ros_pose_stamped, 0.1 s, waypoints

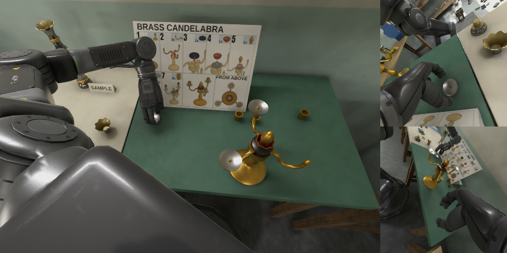R 352 -257 223, 0 0 -100, 21 98 0, 34, tips 14 23 124, 24 71 125, 7 71 125, -10 40 66, -21 39 59. L 310 408 42, 0 0 -100, 72 69 0, 64, tips 15 -7 124, 24 -86 125, 6 -86 125, -10 -40 66, -22 -39 60. Base. Head 35 57. Camera 67 41 609, 42 32 -85, 58 -82 -2
right_pose: {position: {x: 0.3521, y: -0.2569, z: 0.2231}, orientation: {x: 0.106, y: 0.994, z: 0.001, w: 0.000}}
right_gripper: {position: 0.0337}
right_thumb: {thumb_x: 0.0144, thumb_y: 0.0226, thumb_z: 0.1241}
right_index: {index_x: 0.0240, index_y: 0.0714, index_z: 0.1251}
right_middle: {middle_x: 0.0068, middle_y: 0.0712, middle_z: 0.1254}
right_ring: {ring_x: -0.0099, ring_y: 0.0400, ring_z: 0.0659}
right_little: {little_x: -0.0213, little_y: 0.0393, little_z: 0.0593}
left_pose: {position: {x: 0.3100, y: 0.4077, z: 0.0418}, orientation: {x: 0.393, y: 0.919, z: -0.001, w: 0.001}}
left_gripper: {position: 0.0640}
left_thumb: {thumb_x: 0.0150, thumb_y: -0.0073, thumb_z: 0.1245}
left_index: {index_x: 0.0236, index_y: -0.0861, index_z: 0.1255}
left_middle: {middle_x: 0.0063, middle_y: -0.0864, middle_z: 0.1254}
left_ring: {ring_x: -0.0100, ring_y: -0.0401, ring_z: 0.0661}
left_little: {little_x: -0.0216, little_y: -0.0393, little_z: 0.0597}
base: {forward: 0.0000, left: 0.0000, turn_left: 0.000}
head: {pan: 0.616, tilt: 0.988}

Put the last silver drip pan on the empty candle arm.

right_pose: {position: {x: 0.3521, y: -0.2576, z: 0.2229}, orientation: {x: 0.110, y: 0.994, z: 0.003, w: -0.002}}
right_thumb: {thumb_x: 0.0146, thumb_y: 0.0225, thumb_z: 0.1241}
right_index: {index_x: 0.0232, index_y: 0.0718, index_z: 0.1251}
right_middle: {middle_x: 0.0068, middle_y: 0.0713, middle_z: 0.1254}
right_ring: {ring_x: -0.0100, ring_y: 0.0400, ring_z: 0.0651}
right_little: {little_x: -0.0212, little_y: 0.0393, little_z: 0.0592}
left_pose: {position: {x: 0.3107, y: 0.4069, z: 0.0414}, orientation: {x: 0.393, y: 0.919, z: -0.001, w: 0.001}}
left_thumb: {thumb_x: 0.0150, thumb_y: -0.0065, thumb_z: 0.1245}
left_index: {index_x: 0.0236, index_y: -0.0863, index_z: 0.1254}
left_middle: {middle_x: 0.0064, middle_y: -0.0862, middle_z: 0.1254}
left_ring: {ring_x: -0.0100, ring_y: -0.0401, ring_z: 0.0654}
left_little: {little_x: -0.0214, little_y: -0.0384, little_z: 0.0591}
base: {forward: -0.0001, left: -0.0006, turn_left: 0.000}
head: {pan: 0.612, tilt: 0.986}
